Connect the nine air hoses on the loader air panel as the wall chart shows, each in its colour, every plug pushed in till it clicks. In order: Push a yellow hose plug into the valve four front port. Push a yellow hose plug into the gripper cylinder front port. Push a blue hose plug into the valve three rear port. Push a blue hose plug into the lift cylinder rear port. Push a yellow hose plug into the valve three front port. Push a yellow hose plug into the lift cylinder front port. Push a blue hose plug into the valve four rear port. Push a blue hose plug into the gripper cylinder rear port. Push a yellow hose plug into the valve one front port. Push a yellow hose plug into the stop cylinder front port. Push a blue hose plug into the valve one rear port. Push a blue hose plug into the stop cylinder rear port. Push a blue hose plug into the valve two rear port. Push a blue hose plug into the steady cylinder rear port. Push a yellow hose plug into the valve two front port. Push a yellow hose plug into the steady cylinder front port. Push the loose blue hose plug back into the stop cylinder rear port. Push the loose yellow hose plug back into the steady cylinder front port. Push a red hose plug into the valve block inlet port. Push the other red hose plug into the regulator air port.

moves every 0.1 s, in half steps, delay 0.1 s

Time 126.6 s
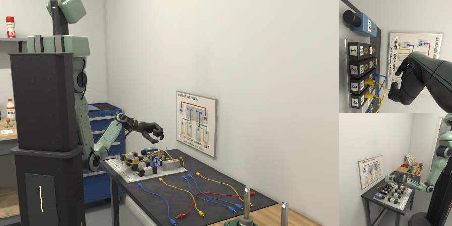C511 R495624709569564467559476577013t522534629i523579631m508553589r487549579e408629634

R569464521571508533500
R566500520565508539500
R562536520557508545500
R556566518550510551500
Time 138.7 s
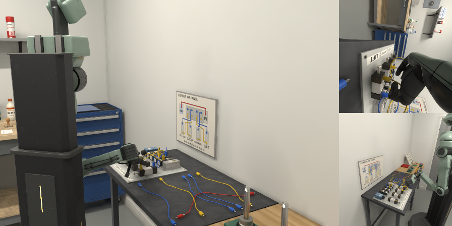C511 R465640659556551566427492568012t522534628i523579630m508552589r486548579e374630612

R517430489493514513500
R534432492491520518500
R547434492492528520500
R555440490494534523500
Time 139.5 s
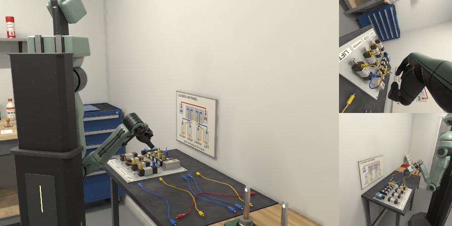C511 R481617649551579533476476594012t522534628i523579630m508552589r486548579e398632609

R510544461510558564500
R504560460513560570500
R488566450516566571500
R467568440516574571500
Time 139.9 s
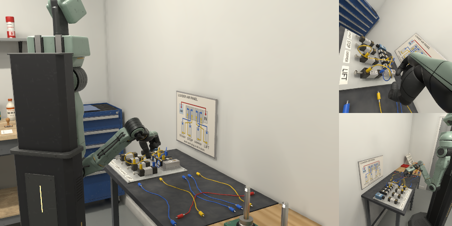C511 R480630639517595526536470588012t522534628i523579630m508552589r486548579e394632610

R456568440518576570500
R458568445518574567500
R469568457516562557500
R481568472512546541500
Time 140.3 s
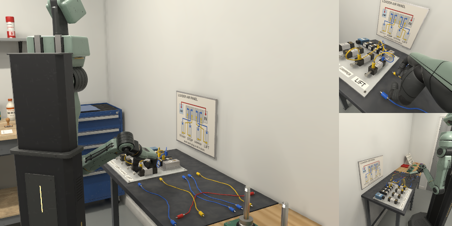C511 R470645628486591540586491550012t522534628i523579630m508552589r486548579e381631615

R489566483506528524500
R495558494501512511500
R499544498
R500528500
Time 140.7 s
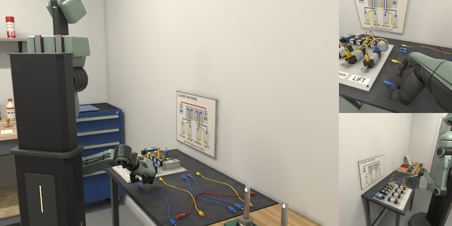C511 R468657626481587545592500538012t522534628i523579630m508552589r486548579e377630618

R500514500
hold
hold
R496506509
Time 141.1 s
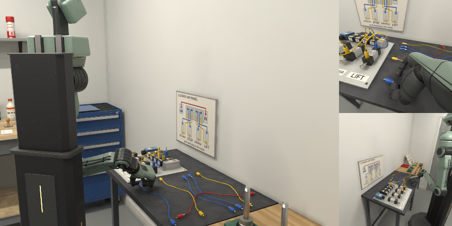C511 R468659626481587545592500538012t522534628i523579630m508552589r486548579e376630618

R492512515500498500500
R492518515
R494522514t500501500i500498500
R497520508i500499500
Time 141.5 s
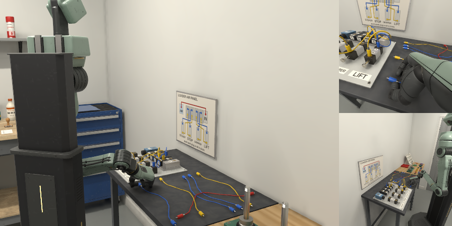C511 R467663629481587545592500539012t522534628i523578630m508552589r486548579e373630618

R498514501t501505499i501495498m500500498r500500498
Rt500502500i500498500m499500500r500500501
Rt499504501i500496501r500500501
Rt499502501i500497501m500500501
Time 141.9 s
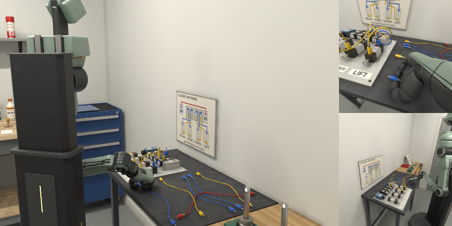C511 R467664629481587545592500539007t523537628i524575630m508552589r486548580e372629619

R501504502i500496501
Rt499502500i500495500
Rt499502500i500495500
Rt499503500i500495500
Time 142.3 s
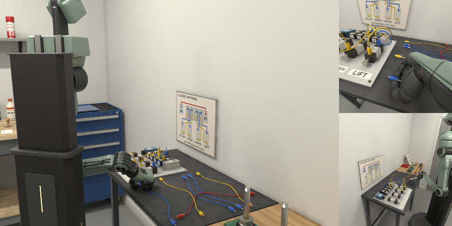C511 R467664629481587545592500539003t523539628i524570630m508552589r486548580e372629619

Rt499501499i500498499
Rt500506497i501494496m500500497r500500497
Rt500512494i502489493m500500496r500500496
Rt501513494i502488493
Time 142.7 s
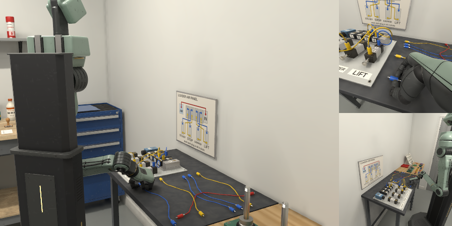C511 R467665629481587545592500539000t523541627i525568629m508552587r486549578e372629619

R500500500t501513495i502488494m500500496r500500496
R500490500m500500496
R503474496499500498500t501511496i502489496m500500496r500500497
R516448487492504493500t500507497i501493497m500500496r500501497
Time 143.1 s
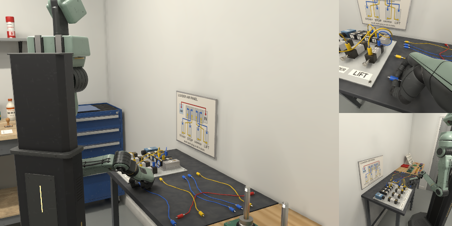C511 R467662629481588544592500539000t523541628i525568630m508552582r487549574e373630619

R537422479484508486500t501505498i501495498m500500496r500501497
R575400471475514477500t501507497i501494496r500501497
R613390462471518470500t501508497i501492496m500501497r500501497
R632392455476522470500t501510496i502491495r500501497
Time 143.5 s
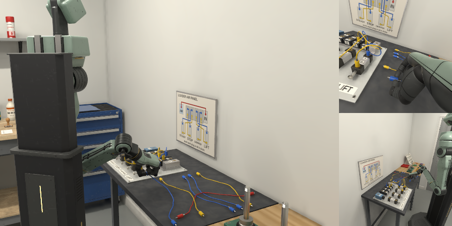C511 R484641622501596529595490530000t523541628i525568630m508553578r486550570e384632613

R639396447479526472500t501511495i502489494m500501498r500501498
R627400428482534473500t502513494i503488493m500501499r500501499
R605402402486546473500
R580406379489554474500t502514494i502486493
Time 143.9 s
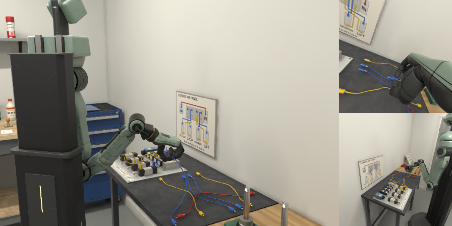C511 R510621608522597514596476511000t523541628i526568630m508554576r486551568e405632607

R562414365490558476500
R545420360490558476500
R530424366491556478500
R528428374492554479500
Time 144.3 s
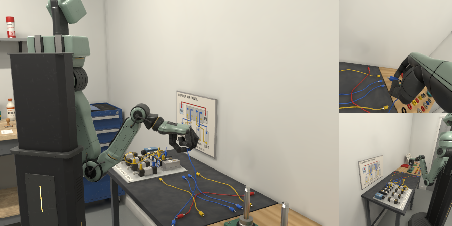C511 R524599574542590492585457469000t522541628i525567630m508554576r486551568e422628601

R530432379493552481500
R531440385492548484500
R530448392493546486500
R515448411492544484500t503515493
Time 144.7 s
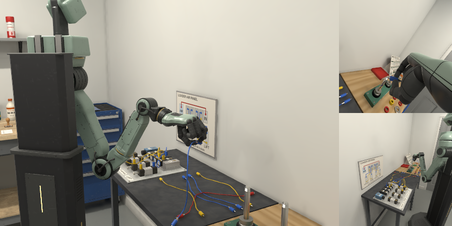C511 R531585548547584472563446443000t522541628i525567630m508554576r486551568e435623595

R495444433490540480500
R474438462488534477500
R455432491486530473500
R452432507485526471500
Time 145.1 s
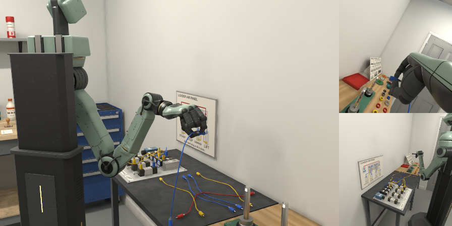C511 R527570538551572453535433435000t523541628i525567630m508554576r486551568e439622596

R461436511488522472500
R475448508491516478500
R489466505493510486500
R496482502495506494500
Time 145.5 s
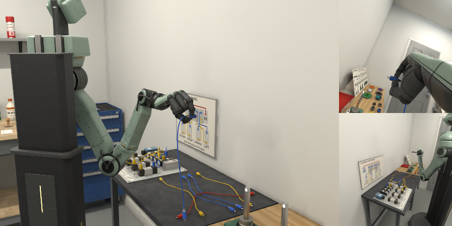C511 R521557539556559442515424437000t523541628i525567630m508554576r486551568e439622599

Rt502511495i501491495r500501499
Rt502507497i501495498
hold
hold
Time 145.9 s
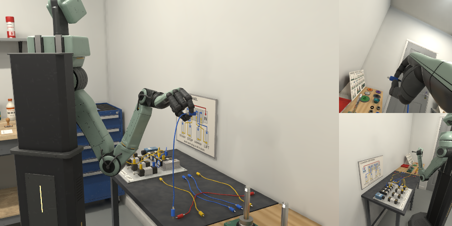C511 R521557539556558441514423437001t523541629i525568631m508554576r486552567e439622600

Ri501494497
hold
hold
hold
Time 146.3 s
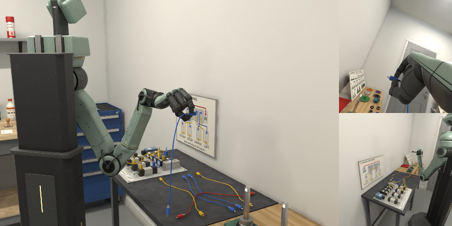C511 R521557539556558441514423437001t524541629i524568631m508554576r486552567e439622600

hold
hold
hold
hold
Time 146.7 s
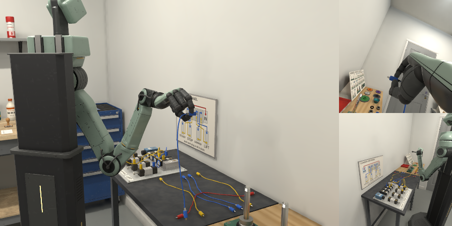C511 R521557539556558441514423437001t524541629i524568631m508554576r486552567e439622600

hold
hold
hold
hold
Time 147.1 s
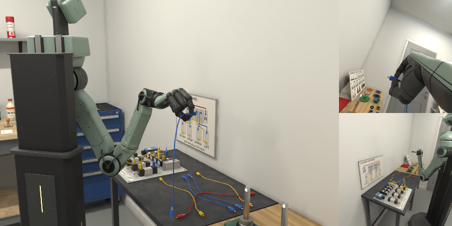C511 R521557539556558441514423437001t524541629i524568631m508554576r486552567e439622600

hold
R501500506502500499500
R504500516502498499500
R513498529500494500500
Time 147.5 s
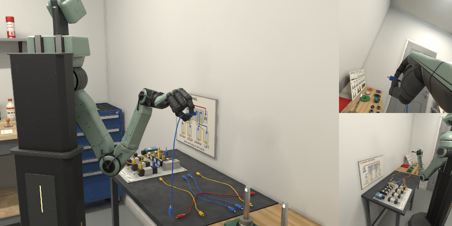C511 R521557541556558442514424437001t524541629i524568631m508554576r486552567e439622600

R522498543500490500500
R527500558500486500500
R528500573500482500500
R526500590500480500500
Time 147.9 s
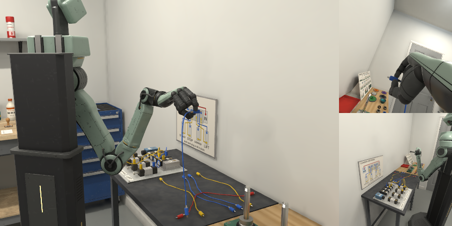C511 R527557554562558448520424439001t524541629i524568631m508554576r486552567e439622605

R520500606500476500500i502493496
R515500627500472500500
R512500642503470501500t501509496i502491495
R514500659503466501500t501511495i501490494
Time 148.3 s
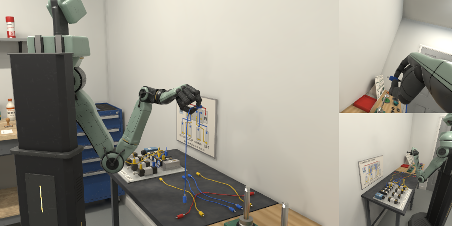C511 R531557582571559461532424444001t524541628i525568631m508554576r486552567e438623614

R517500671500462500500t501512494i501489493
R528500679500458500500t502513494i502488493
R537500683502458499500t502515493i503487492
R540500679502458499500
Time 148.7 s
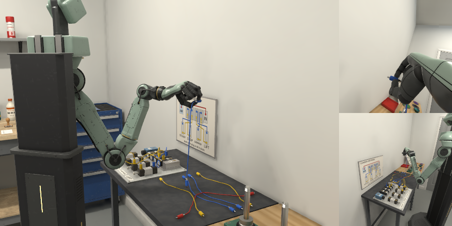C511 R538557622579558483546423455000t524541628i526568631m508554576r486552567e437622626

R538500676500456500500i502486492
R528500674501456502500
R516502672503456501500
R497502670502456499500t504516491i494487492
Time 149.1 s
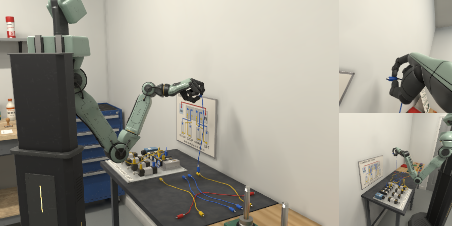C511 R544557662580559508559424472000t521541629i534565630m508554576r486552567e439619637

R479502670502456499500
R467502669502456499500
R461502666502456499500
R452504657502458499500t506515492
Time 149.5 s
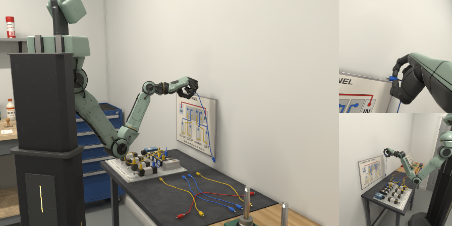C511 R537557701574559533564424492000t521542629i531566630m508554576r486552567e437616646

R446504649502460499500
R441502636502462499500
R439502623503466501500t506516491i497486491
R441504609501470502500
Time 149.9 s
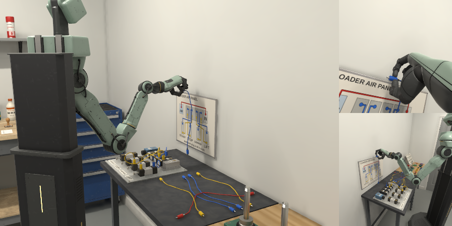C511 R524558733563558552564423509000t523541629i529566631m508554576r486552567e434614654

R444504593500474500500
R452502578502476499500t503516492i502488493
R462502566503480501500
R471502553501484502500
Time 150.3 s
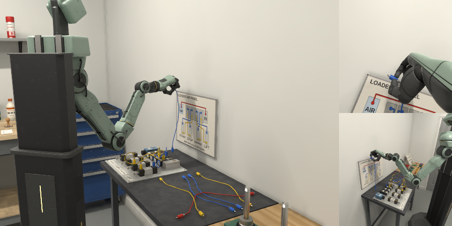C511 R513559752553558562561424520000t526541629i524567631m508554576r486552567e431612659

R477500539500488500500
R484500526502492499500t502514493i502489494
R490500516502494499500t501509496i502493496m500500499
R495500507t500507497i501494497
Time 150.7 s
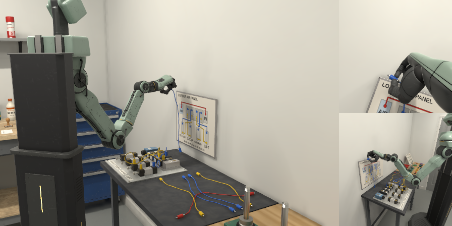C511 R508559759549558565560423523000t526542629i524567631m508554576r486552567e431611661

hold
hold
Rt500507497m500500501
hold
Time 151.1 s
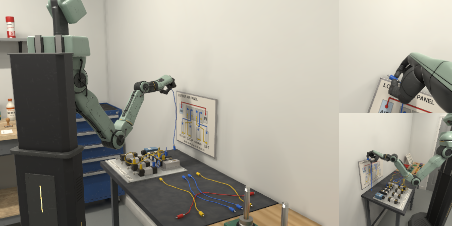C511 R508559759549558566560423524000t525541629i524568631m508554575r486552567e431611661

hold
hold
hold
hold
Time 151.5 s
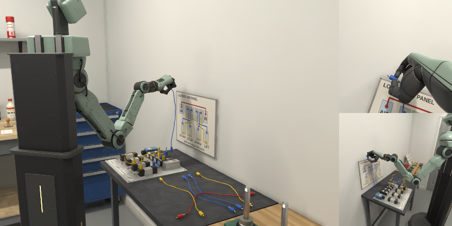C511 R508559759549558566560423524000t525541629i524568631m508554576r486552567e431611661

hold
hold
hold
hold
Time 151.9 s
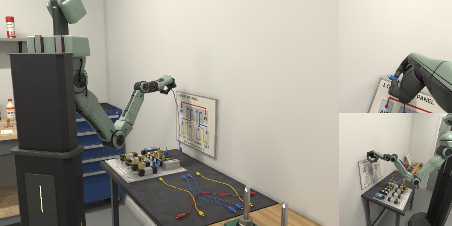C511 R508559759549558566560423524000t525541629i524568631m508554576r486552567e431611661

hold
hold
R494500505
R488500511
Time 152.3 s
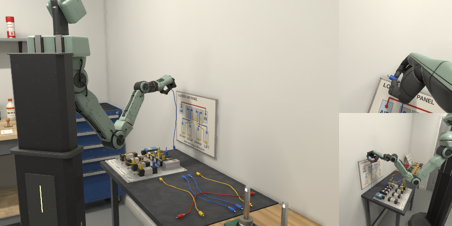C511 R508559759548558566560423524000t525541629i524568631m508554576r486552567e430611661

R484500508
R485500501
R492498493
R503498483
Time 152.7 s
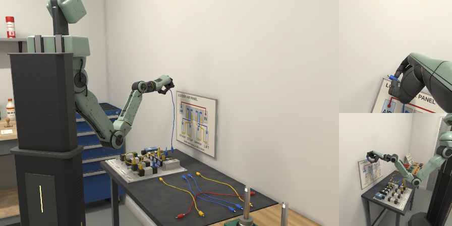C511 R505559760549558566560423524000t525541629i524568631m508554576r486552567e429612661

R514500479
R522500482
R524500490t499507497i501493496
R522500500
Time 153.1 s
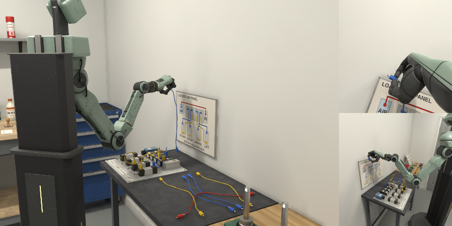C511 R509559756548558566560423524000t525541629i524568631m508554576r486552567e431612659

R511500508
R503498510
R500502504
R501506497
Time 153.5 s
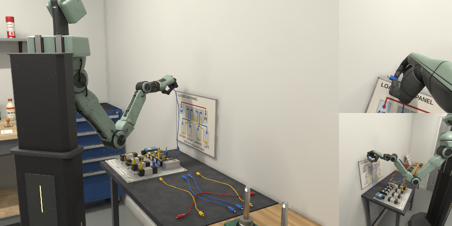C511 R511560758548558566560423524000t524541629i524568631m508554576r486552567e432611660

R505512488
R510516479
R516522469
R520526460
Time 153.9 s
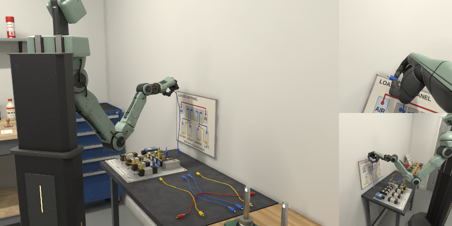C511 R513563753549558565560423524000t524541629i524568631m508554576r486552567e432614656

R526530449
R531534437
R542538420498498501500
R552538404
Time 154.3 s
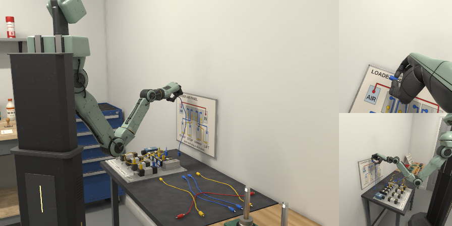C511 R520571739548558566559423524000t523541629i524568631m508554576r486552567e432619646

R557542392
R558544385497500499500t501508496i502491495
R555548389489500497500t501510495i502490494
R552552395479500495500t501511495i502489494
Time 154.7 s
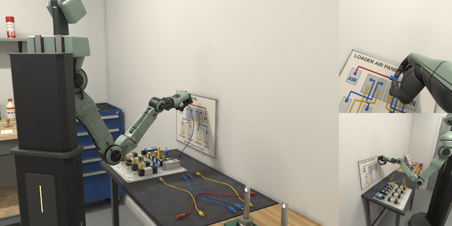C511 R533581714549560564558424528000t523542629i525568631m508554576r486552567e432623631

R547560402466496490500t501513494i502488493
R543564408457492486500t502514493i503486492
R536568417452486484500t502515493
R529570425450482485500
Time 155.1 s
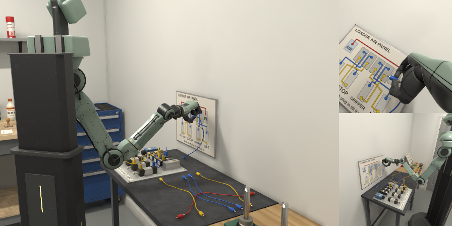C511 R543596693552572547548431554000t524542629i526567631m508554576r486552567e435624623

R520570434452476484500
R511574443454470485500
R495568455457462482500
R476558470461454477500
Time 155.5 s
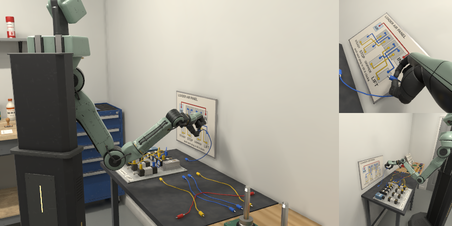C511 R545610680553578533528447580000t524542629i527567631m508554576r486552567e437623619

R447542489467448470500
R423528508472442463500
R411518528479436459500
R408516540483430457500
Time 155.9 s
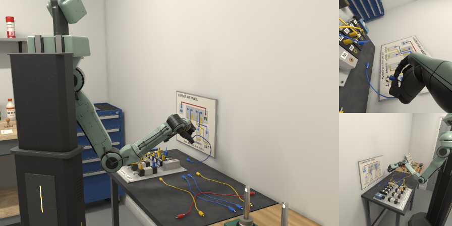C511 R530619680559569541472470591000t524542629i527567631m508554576r486552567e433625616

R417522549490428458500
R427530555497426463500
R437536557502428470500
R447540554508436476500
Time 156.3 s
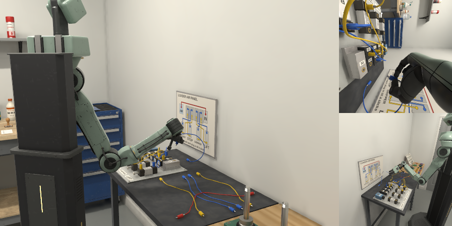C511 R514623691551556566427488567000t524542629i527567631m508554576r486552567e433625617

R461544542510452484500
R473550527508468489500
R487550514504482495500
R494548505t502514493
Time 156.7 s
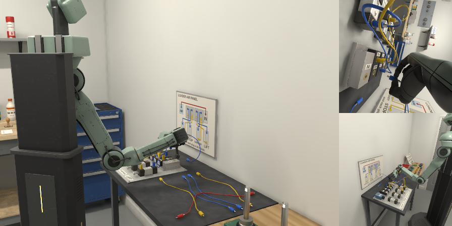C511 R506635700532545583408495539000t524542629i527567631m508554576r486552567e436623621

R498538501
R500526500t500512494i500488493
R500514500
hold
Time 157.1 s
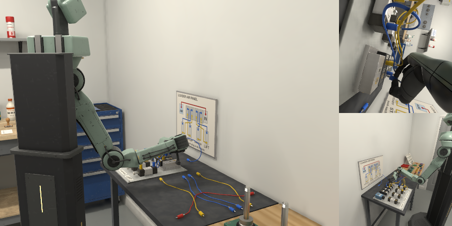C511 R506641700531545583408494538000t523542629i524568631m508554576r486552567e435624620

Rt500507497i501492496m500500499
Ri502492496
hold
R501502502501502497500
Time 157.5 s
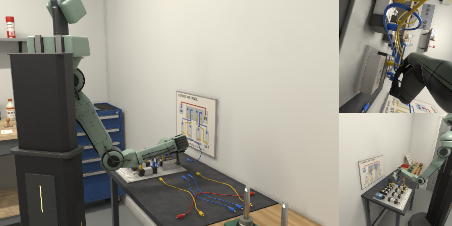C511 R506641700532546583408494538000t522542629i525568631m508554575r486552567e435624620

R498506501505510493500
R498512501511518490500
R498516501512520487500t501509496i501491495m500500501
R498518501510516488500t501510495i501489494
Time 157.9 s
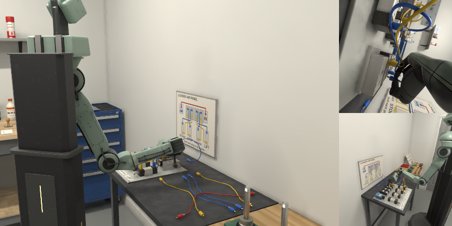C511 R506643700543538582412497547000t522542629i525568631m508554575r486552567e427627618

R499520503t501512494i502488493
R501518502501504497500t502513493i503487492
R501512502t502515493i503485492
Rt502515492i503484491
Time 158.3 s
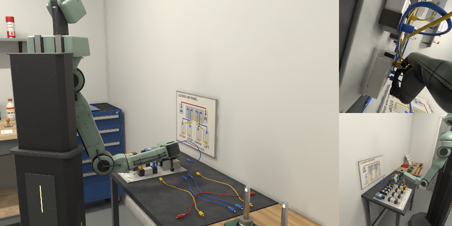C511 R506645700547535581414499551000t522542629i526568631m508554576r486552567e424628617

hold
hold
hold
Rt503518491i504482489
